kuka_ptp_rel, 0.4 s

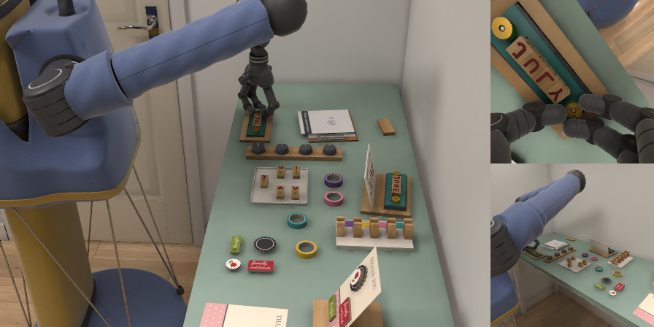R joints 109 -8 -103 105 -71 15 69, 531 281 21, -1 0 -100, -69 72 0, 4, tips 0 -18 157, 15 17 161, -15 0 154. Torso joints 525. Base. Camera 575 -1553 985, -5 84 -53, 100 3 -4

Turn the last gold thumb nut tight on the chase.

PTP_REL {A1 0.05, A2 0.08, A3 0.05, A4 0.04, A5 -0.03, A6 0.02, A7 -0.03}
GRIP(43.0)
SET_thumb({thumb_x 0.0, thumb_y -15.0, thumb_z 1.4})
SET_index({index_x 0.0, index_y 13.3, index_z -0.7})
SET_middle({middle_x 0.0, middle_y 22.0, middle_z 4.6})
